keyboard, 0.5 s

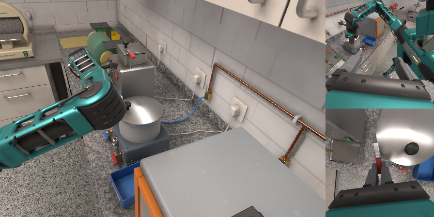R -187 491 683, 25 93 25, 71 0 -70, 14. L -590 272 651, 74 45 -51, -61 12 -78, 94. Camera 706, 3 60 80, 100 -6 0

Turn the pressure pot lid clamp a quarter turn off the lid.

R> d12 s8 q21 x3
